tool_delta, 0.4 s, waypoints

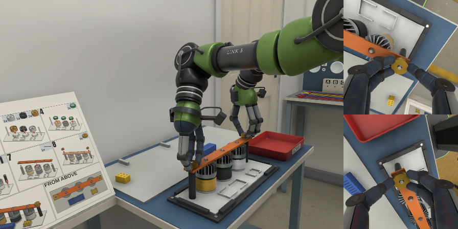R 219 272 835, 6 99 -10, 51 -12 -85, 18, tips 0 -18 143, 12 18 146, -12 16 145. L 36 273 625, 5 99 9, -39 10 -92, 18, tips 0 18 144, 12 -17 146, -12 -17 146. Base. Camera 375, -1 24 97, 100 4 0

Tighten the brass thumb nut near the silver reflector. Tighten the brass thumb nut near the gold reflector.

R501501500501488612485t500527487i500476490m500479491 L500499499500511610485t500479490i500517493m500517493 B500500500
